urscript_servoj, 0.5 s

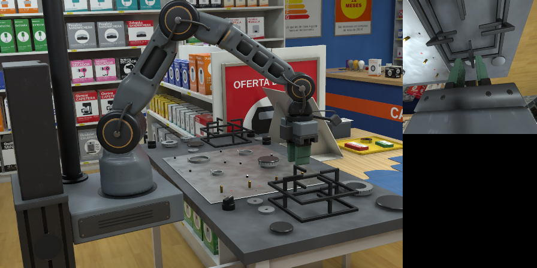R joints 27 25 102 0 53 -23, 466 -208 139, 0 0 -100, -7 -100 0, 25. Torso joints 530. Base. Camera -214 -1127 470, 39 89 -22, 91 -41 -5
servoj([0.4740, 0.4442, 1.7743, 0.0025, 0.9277, -0.4062])
rq_move(188)
set_torso([0.530])
set_base([0.000, 0.000, 0.0000])

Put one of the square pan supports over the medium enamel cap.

servoj([0.4747, 0.5010, 1.7899, 0.0014, 0.8550, -0.4060])
